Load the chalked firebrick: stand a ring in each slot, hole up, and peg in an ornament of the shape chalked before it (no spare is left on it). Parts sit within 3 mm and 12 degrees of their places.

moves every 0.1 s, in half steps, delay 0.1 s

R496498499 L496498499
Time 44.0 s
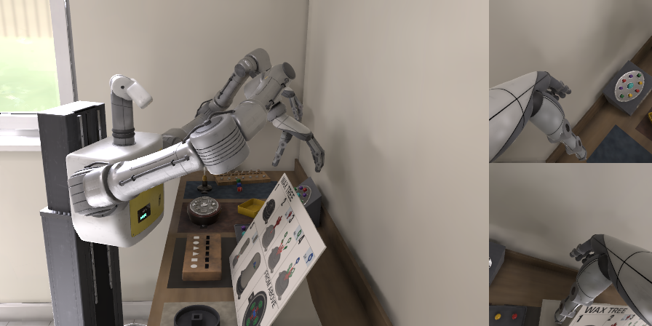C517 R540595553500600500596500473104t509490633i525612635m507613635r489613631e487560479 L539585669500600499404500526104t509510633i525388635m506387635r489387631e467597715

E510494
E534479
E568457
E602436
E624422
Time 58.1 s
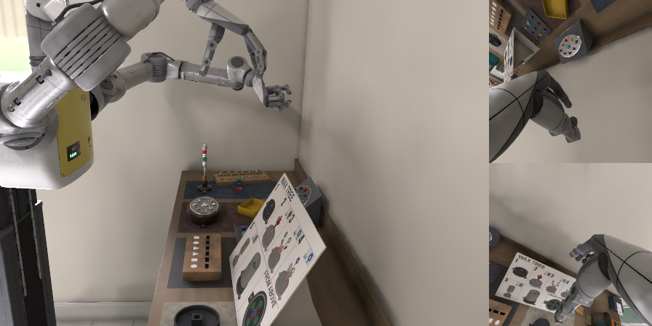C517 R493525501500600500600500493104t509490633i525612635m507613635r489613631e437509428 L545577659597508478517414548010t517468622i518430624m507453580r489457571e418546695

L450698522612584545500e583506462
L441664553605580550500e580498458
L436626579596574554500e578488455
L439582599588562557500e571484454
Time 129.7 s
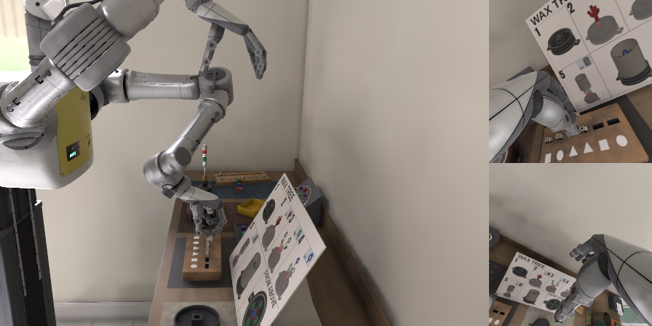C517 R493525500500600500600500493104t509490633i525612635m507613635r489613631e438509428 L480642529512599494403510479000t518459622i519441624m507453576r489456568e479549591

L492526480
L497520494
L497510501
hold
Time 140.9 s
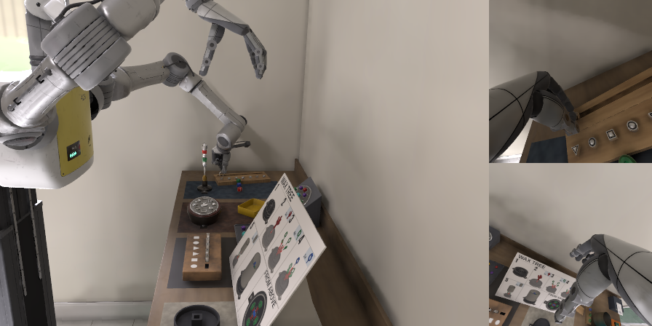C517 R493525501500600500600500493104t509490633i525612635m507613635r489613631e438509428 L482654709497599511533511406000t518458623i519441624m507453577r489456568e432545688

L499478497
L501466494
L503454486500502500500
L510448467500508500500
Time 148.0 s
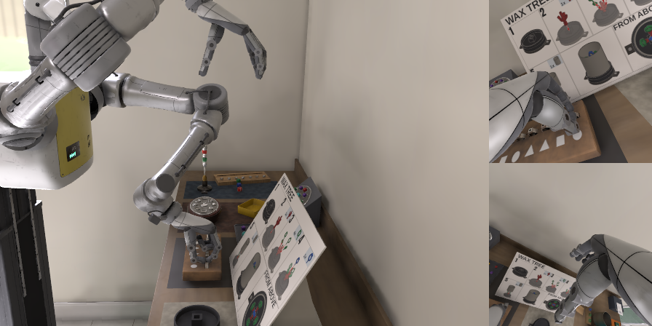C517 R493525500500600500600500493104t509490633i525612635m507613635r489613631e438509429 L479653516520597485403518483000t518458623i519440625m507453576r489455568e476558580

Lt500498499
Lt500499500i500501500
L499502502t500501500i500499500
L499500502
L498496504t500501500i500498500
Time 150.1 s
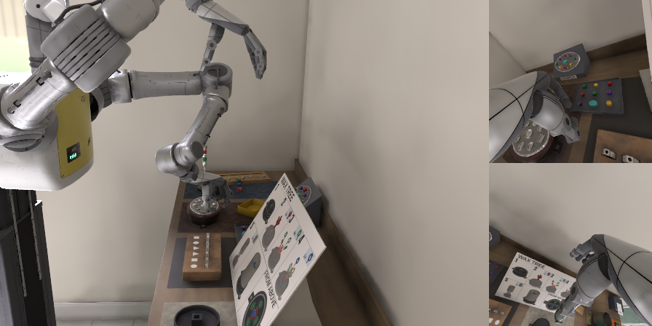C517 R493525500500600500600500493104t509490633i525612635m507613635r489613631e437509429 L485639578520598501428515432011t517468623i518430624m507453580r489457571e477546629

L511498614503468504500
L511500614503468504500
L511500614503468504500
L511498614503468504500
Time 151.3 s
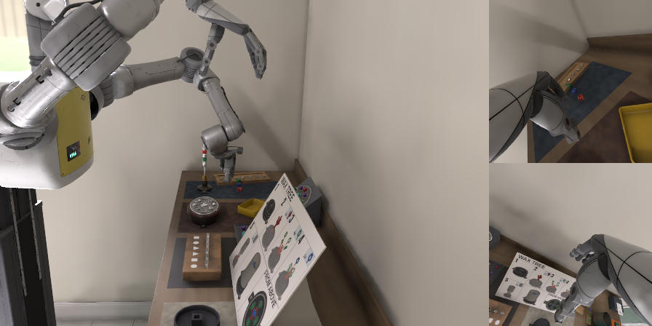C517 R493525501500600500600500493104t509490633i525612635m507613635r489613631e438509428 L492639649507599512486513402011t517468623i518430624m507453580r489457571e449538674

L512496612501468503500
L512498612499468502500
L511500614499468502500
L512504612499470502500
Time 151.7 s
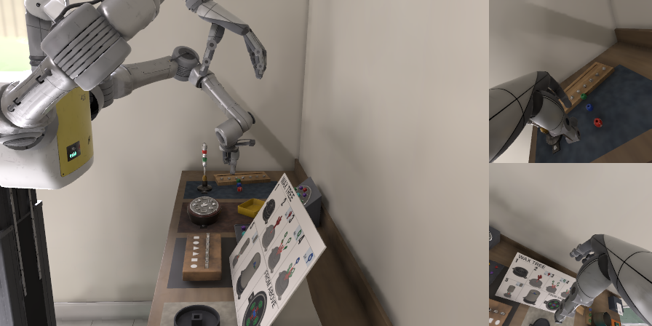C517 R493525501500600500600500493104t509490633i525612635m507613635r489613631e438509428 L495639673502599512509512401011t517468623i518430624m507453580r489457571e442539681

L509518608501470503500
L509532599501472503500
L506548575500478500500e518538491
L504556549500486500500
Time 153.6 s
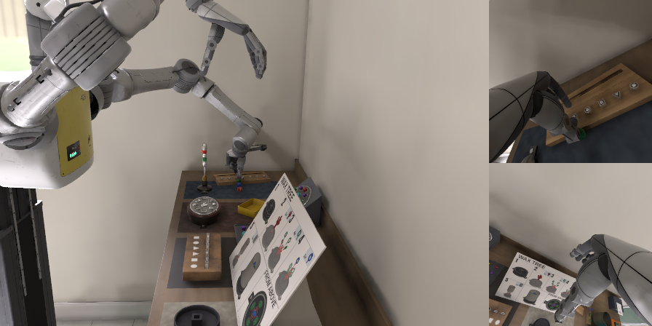C517 R493525501500600500600500493104t509490633i525612635m507613635r489613631e438509428 L498654699497599512533512406011t517468623i518430624m507453580r489457571e444550680

L496510495501500498500
L497508496
L498508499
L498510499
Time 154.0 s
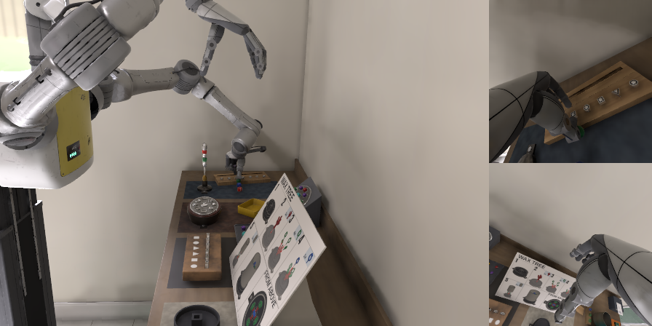C517 R493525500500600500600500493104t509490633i525612635m507613635r489613631e438509428 L498656698498599512533512406009t517467621i518430624m507453580r489457571e445551680

hold
Lt499503501
Lt499503502
Lt499504502
Lt499504503
L498512504
L497516505t499505503
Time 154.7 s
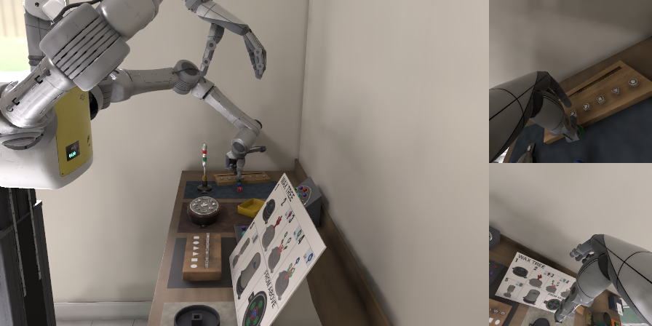C517 R493525500500600500600500493104t509490633i525612635m507613635r489613631e438509429 L498656698498599511533511406009t517467621i518430624m507453580r489457571e444551680

hold
Lt499505503
hold
Lt499506504
hold
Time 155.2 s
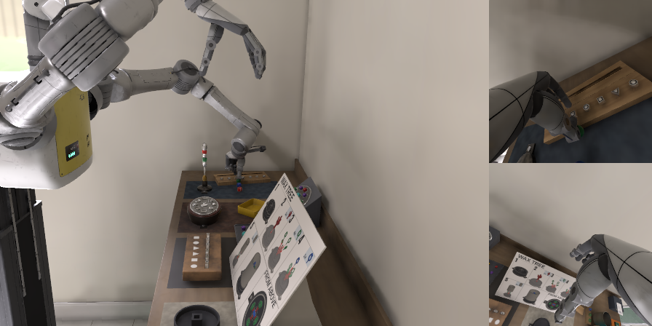C517 R493525500500600500600500493104t509490633i525612635m507613635r489613631e438509429 L498656698499599511533511406010t517467622i518430624m507453580r489457571e444551680

L498508504
L498498504
L498490504
L500482504
L501480507
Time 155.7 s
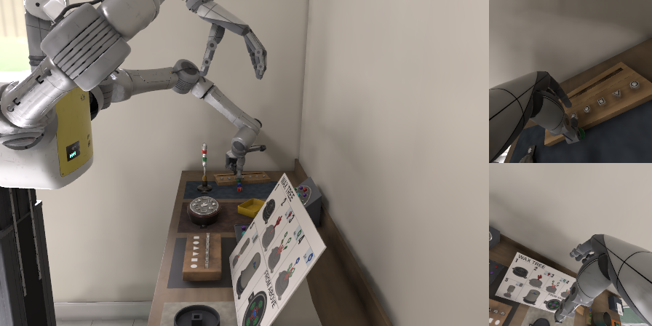C517 R494525501500600500600500493104t509490633i525612635m507613635r489613631e438509429 L498655699498599511533511406014t516472625i518430624m507453580r489457571e444550680

L500482509t501498498
L499490506t501496497
hold
L498498499
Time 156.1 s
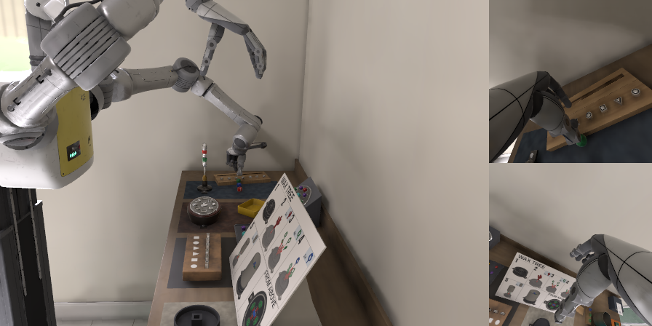C517 R493524501500600500600500493104t509490633i525612635m507613635r489613631e437509428 L498652701498599512533512406012t516470623i518430624m507453580r489457571e443549681

hold
hold
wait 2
L496498500
hold
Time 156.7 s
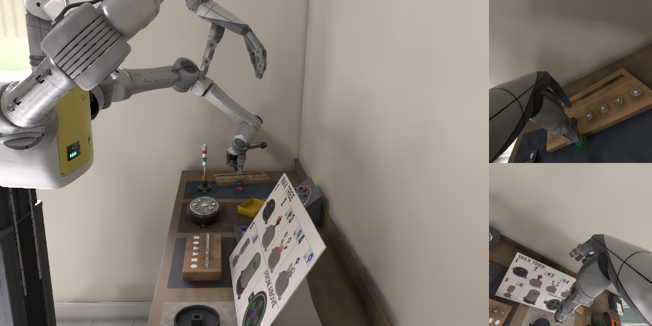C517 R493525501500600500600500493104t509490633i525612635m507613635r489613631e438509428 L498652701498599512533512406011t516469622i518430624m507453580r489457571e443549681

hold
hold
B503501500
B513502500
B525504500
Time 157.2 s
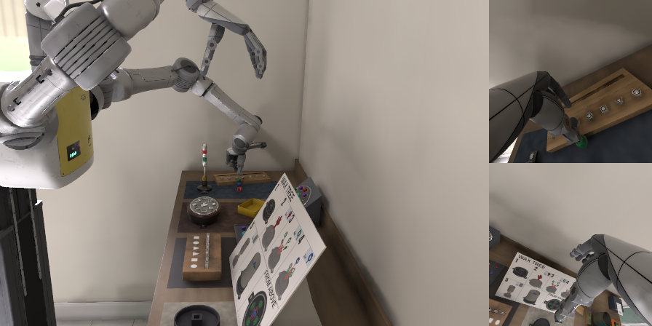C517 R493524501500600500600500493104t509490633i525612635m507613635r489613631e439509429 L498652701498599512533512407011t516469622i518430624m507453580r489457571e445549681

B533505500
B532505500
B524504500
B511502500
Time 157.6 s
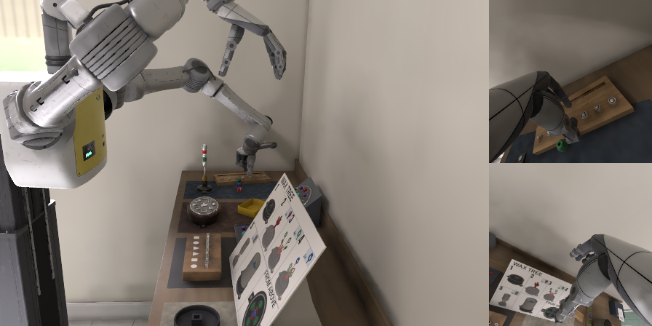C517 R509526502499600500600501493104t509490633i525612635m507613635r489613631e452509430 L512654702497599512533512406011t516469622i518430624m507453580r489457571e457549682

L485486499
hold
hold
hold
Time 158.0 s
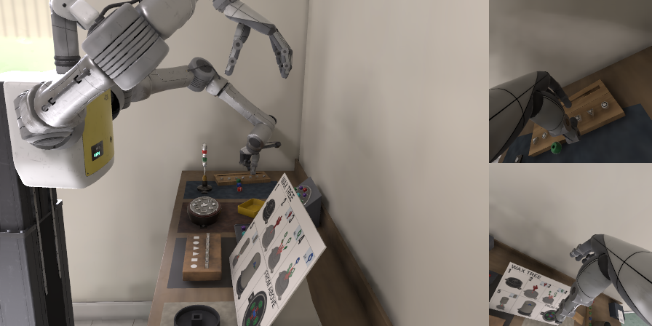C517 R506524502501600500600499493104t509490633i525612635m507613635r489613631e452509430 L511651703498599512534512407011t516469622i518430624m507453580r489457571e457549682

hold
hold
hold
hold
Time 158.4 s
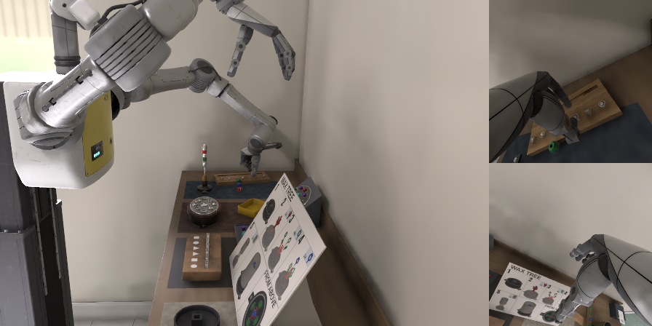C517 R509525502499600500600501493104t509490633i525612635m507613635r489613631e452509430 L513653703498599512533512406011t516469622i518430624m507453580r489457571e458549682

hold
L499500497
L501512498
L499522497
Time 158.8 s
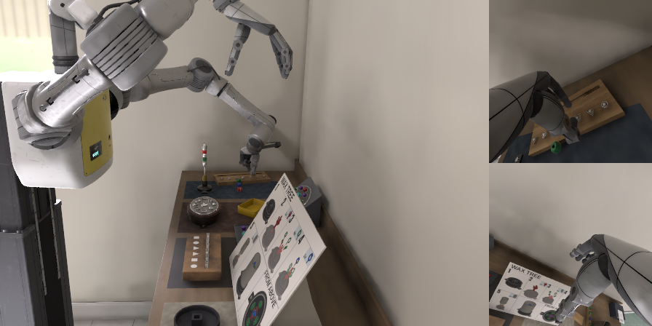C517 R508525502500600500600500493104t509490633i525612635m507613635r489613631e452509430 L512653702498599512533512406011t516469622i518430624m507453580r489457571e458550682

L497520496
L497512496
L496506498
L496504498
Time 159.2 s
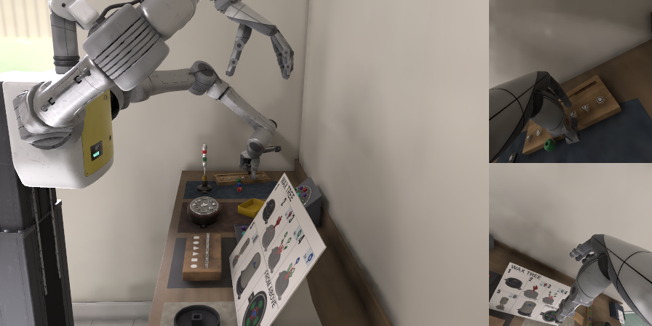C517 R508525502500600500600500493104t509490633i525612635m507613635r489613631e452509430 L513657702498599512533512406011t516469622i518430624m507453580r489457571e459552681

hold
hold
hold
hold
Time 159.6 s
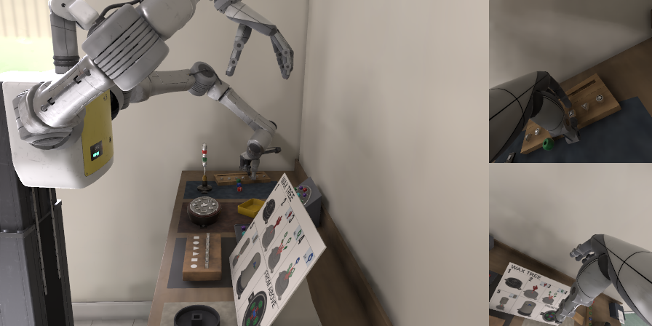C517 R508525502500600500600500493104t509490633i525612635m507613635r489613631e452509430 L512658702498599512533512406011t516469622i518430624m507453580r489457571e459552681

Lt500497500i500504500
Lt501495500i501505500
Li501505500
Lt501495500i501505500
Lt501495500i500505500
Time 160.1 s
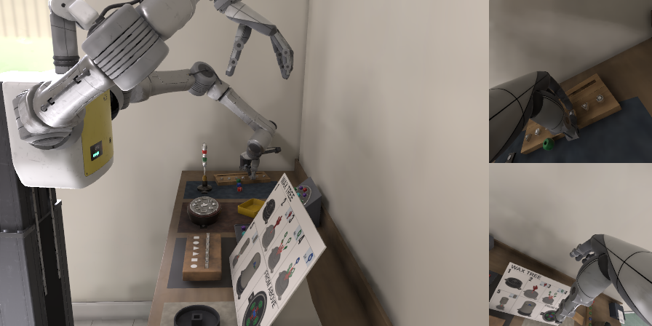C517 R508525502500600500600500493104t509490633i525612635m507613635r489613631e452509430 L512658702498599512533512406003t517464622i519436624m507453580r489457571e459552681

Lt501495500i500505500
Lt501495500i501505500
Lt500499500i500502499
Lt500499499m499500499r500500498
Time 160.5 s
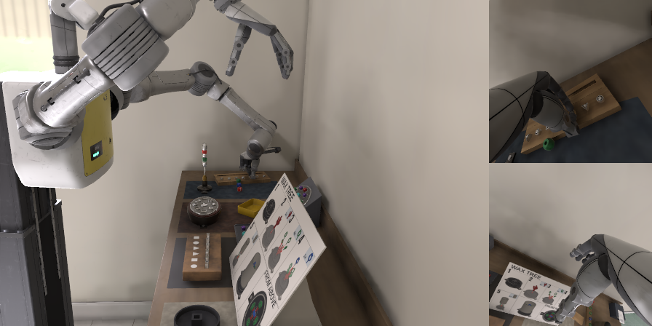C517 R508525502500600500600500493104t509490633i525612635m507613635r489613631e452509430 L512657702498599512533512407000t518460623i519439625m507453580r489457571e459552681

Li500502498m500500498r500500497
Lm500500497
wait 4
L501498498
hold
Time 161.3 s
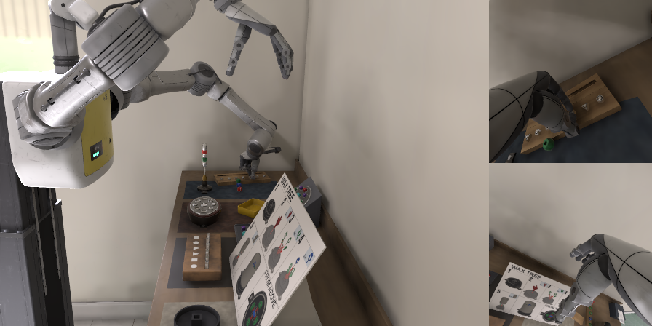C517 R508525502500600500600500493104t509490633i525612635m507613635r489613631e452509430 L512658702498599512533512406000t518461622i519439624m507453577r489457568e459552681

hold
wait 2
L498496499
hold
L496494498
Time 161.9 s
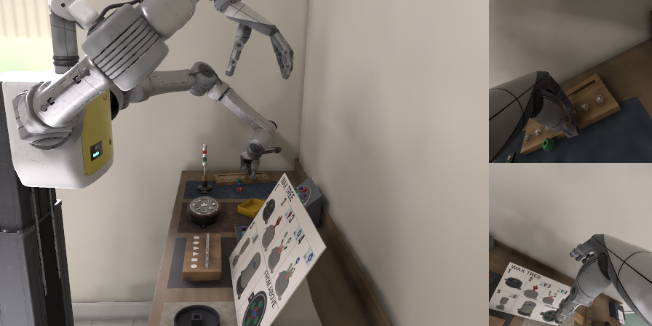C517 R508525502500600500600500493104t509490633i525612635m507613635r489613631e452509430 L513657702498599512533512406000t518461622i519439624m507453576r489457568e459552681

L496492498
L496490498
L499486497
L499480497
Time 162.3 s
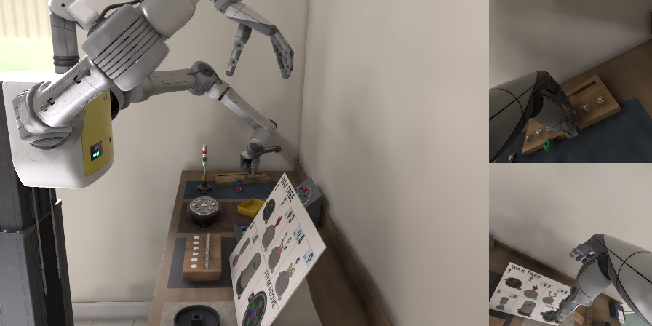C517 R508525502500600500600500493104t509490633i525612635m507613635r489613631e452509430 L513656702498599512533512407000t518461622i519439624m507453576r489457568e459551681

L498466495500502500500
L495452488500504500500
L491442473500510500500
L486438454500516500500
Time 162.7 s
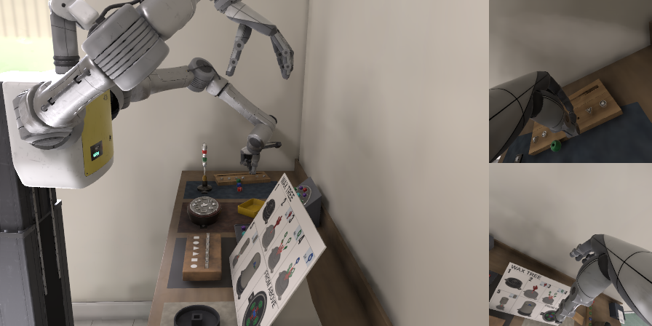C517 R508525502500600500600500493104t509490633i525612635m507613635r489613631e452509430 L512649701498599512532512406000t518461622i519439624m507453576r489457568e456545683

L481446429500524500500
L475460410502532501500
L471476395502536501500
L470488392500538500500
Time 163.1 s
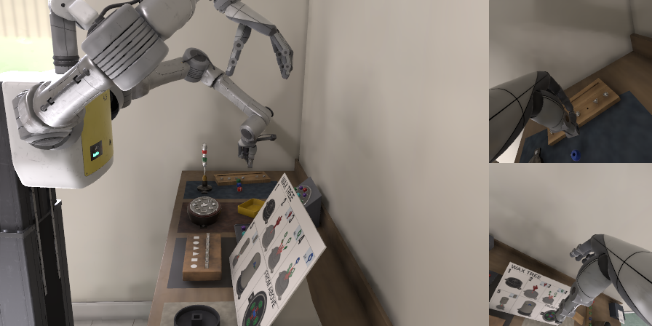C517 R508525502500600500600500493104t509490633i525612635m507613635r489613631e452509430 L509640686501599513513513402000t518461622i519439624m507453576r489457568e452538685

L471496390500538500500e519490485
L471498390500538500500e530494477
L470498389500538500500e534500475
L470498389500538500500e537504472
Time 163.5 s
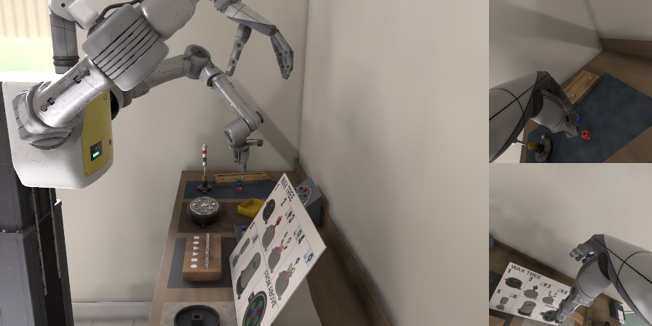C517 R508525502500600500600500493104t509490633i525612635m507613635r489613631e452509430 L503639663505599513486513402000t518461622i519439624m507453576r489457568e457537681

L470498392500538500500e544506464
L470498392500538500500
L470498392500538500500
L469500391500538500500
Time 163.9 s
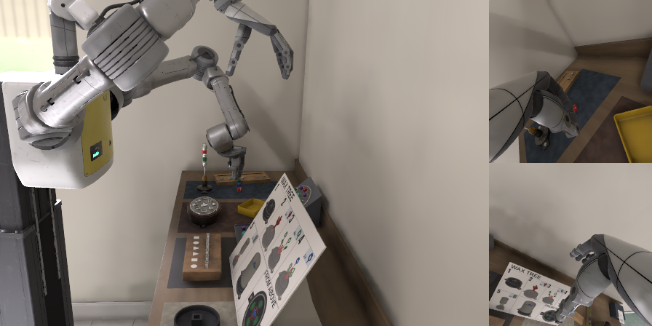C517 R508525502500600500600500493104t509490633i525612635m507613635r489613631e452509430 L497639641508599511460514409000t518461622i519439624m507453576r489457568e466538673

L470498392500538500500
L471498390500538500500
L470498392500538500500
L470500392500538500500e558518415
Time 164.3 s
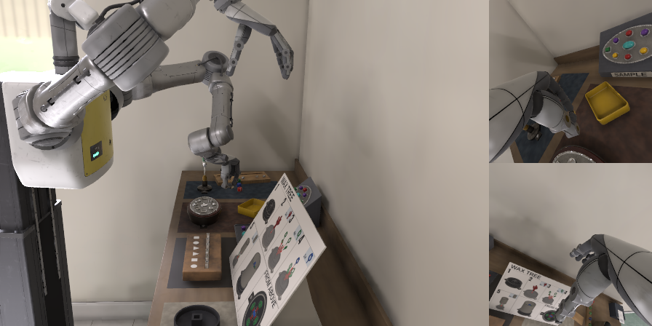C517 R508525502500600500600500493104t509490633i525612635m507613635r489613631e452509430 L492639619511599509437514424000t518461622i519439624m507453576r489457568e478543659

L469500391497538501500
L470500392498538499500
L470498392498540499500e547500384
L470498392500540500500e544480363
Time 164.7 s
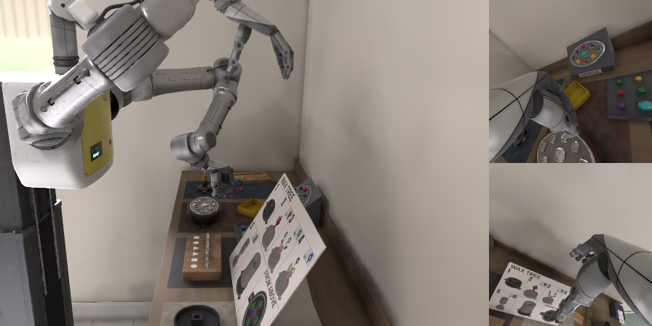C517 R508525502500600500600500493104t509490633i525612635m507613635r489613631e452509430 L486639596514599506419515443000t518461622i519439624m507453576r489457568e489546639

L470498392500538500500e534474360
L471500395500538500500e522488380
L471500404500536500500
L475502415498532499500
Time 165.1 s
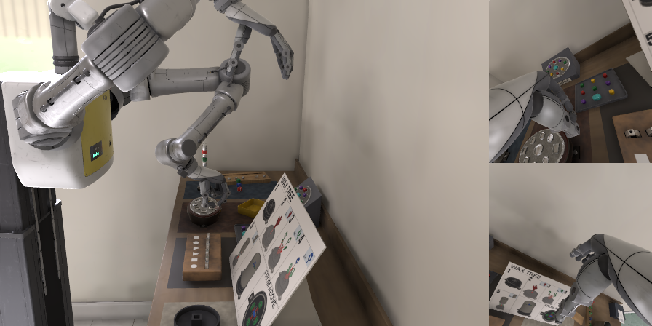C517 R508525501500600500600500493104t509490633i525612635m507613635r489613631e452509430 L481639574515599502406515468000t518461622i519439624m507453576r489457568e494543612

L479504428497526501500
L483506442497522501500
L489512460500516500500
L491516477500510500500
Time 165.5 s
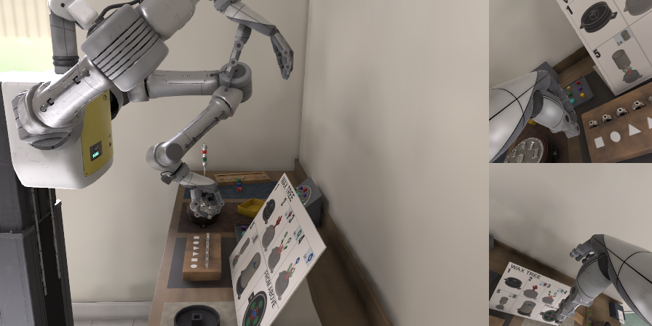C517 R508525502500600500600500493104t509490633i525612635m507613635r489613631e452509430 L477640560515599499402515485000t518461622i519439624m507453576r489457568e494545601

hold
L497502501
hold
hold
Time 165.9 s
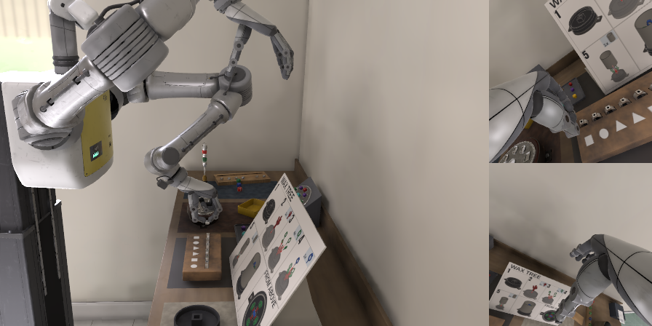C517 R508525502500600500600500493104t509490633i525612635m507613635r489613631e452509430 L476642558515599499402515488000t518461622i519439624m507453576r489457568e494547600

hold
hold
L498500504
hold
L498500504
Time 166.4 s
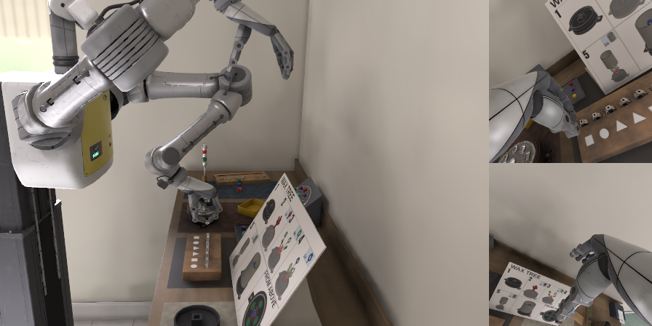C517 R508525501500600500600500493104t509490633i525612635m507613635r489613631e452509430 L476643558515599499402515488000t518461622i519439624m507453576r489457568e494547600

hold
hold
L499508502495498502500
L501520503489496503500
L501526503487496502500
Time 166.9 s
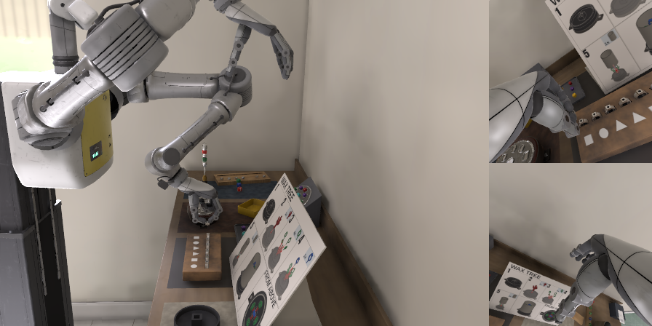C517 R508525501500600500600500493104t509490633i525612635m507613635r489613631e452509430 L477645558514599496402513486000t518461622i519439624m507453576r489457568e494548602

L501524503487496502500
L499518502492498503500
L499512502
L497508501
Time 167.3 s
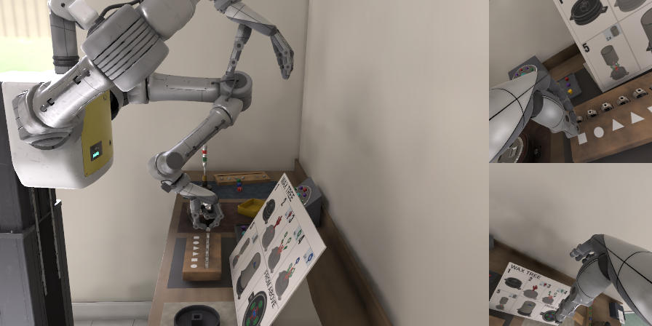C517 R508525502500600500600500493104t509490633i525612635m507613635r489613631e452509430 L477649558512599490402511484000t518461622i519439624m507453576r489457568e494552605

L497506501
L497504501
L499504502
L499504502
